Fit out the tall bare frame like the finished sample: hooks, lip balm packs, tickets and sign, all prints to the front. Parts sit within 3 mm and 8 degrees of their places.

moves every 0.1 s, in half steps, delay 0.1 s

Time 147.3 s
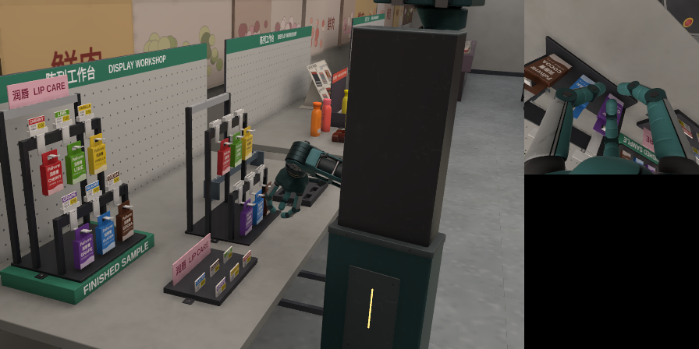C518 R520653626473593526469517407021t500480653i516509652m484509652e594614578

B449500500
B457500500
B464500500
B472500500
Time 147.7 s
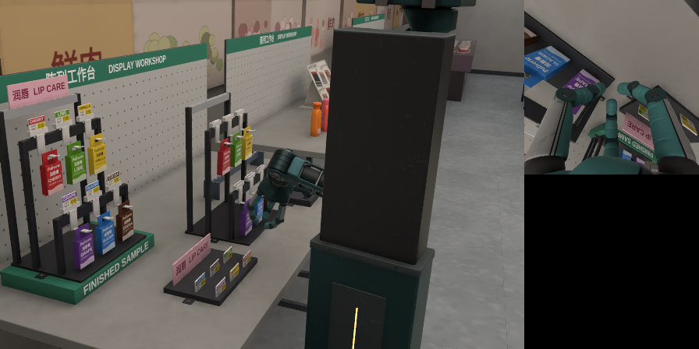C518 R509653607473593526469517407021t500480653i516509652m484509652e582614558

B480500500
B489500500
B497500503
B500500513
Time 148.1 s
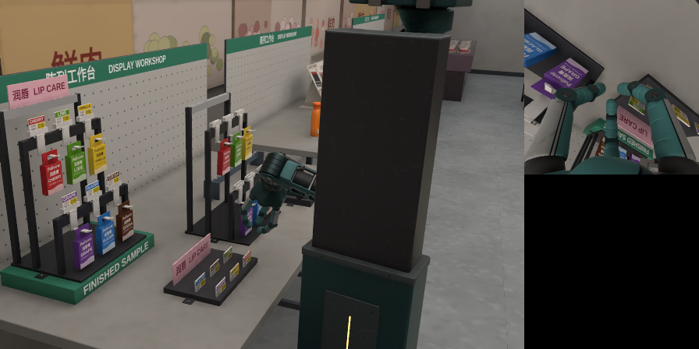C518 R505653600473593526469517407021t500480653i516509652m484509652e578614550

B501500527
B500500542
R496500498 B500500554
R496500496 B500500563
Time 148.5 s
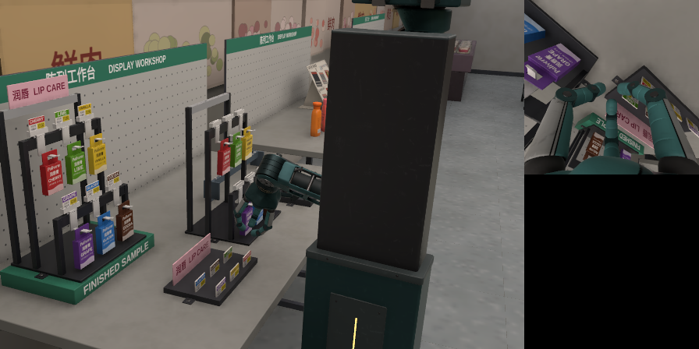C518 R499653595470593523478517404021t500480653i516509652m484509652e576614550

B500500569
B500500571
B500500571
B500500567
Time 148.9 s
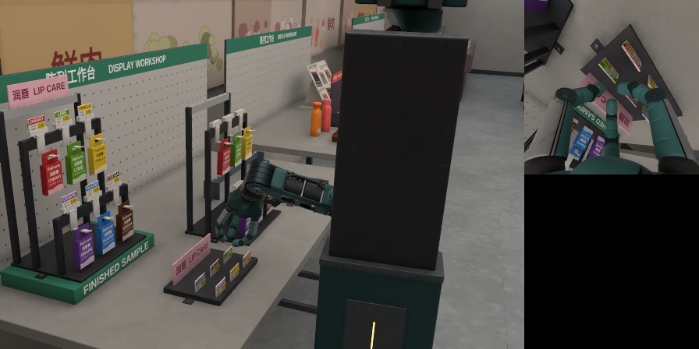C518 R487653577466593516498517401021t500480653i516509652m484509652e572614550

B500500560
B500500550
B500500538
B500500524
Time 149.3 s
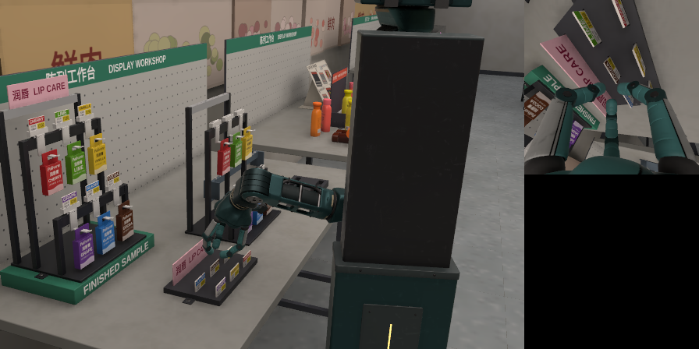C518 R481653560464593510515517403021t500480653i516509652m484509652e569614549

B500500510
R502500502
hold
hold
